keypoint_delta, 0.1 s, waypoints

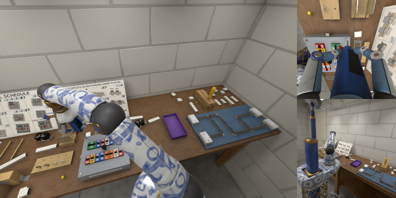R -397 546 367, 3 100 0, 29 -1 96, 35, tips 0 -20 144, 24 15 145, -27 8 145. Base. Camera 1623, 0 67 74, 100 0 0

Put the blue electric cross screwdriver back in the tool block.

R502487499502500514496500486t500522488i466479477m537486477 B500500500
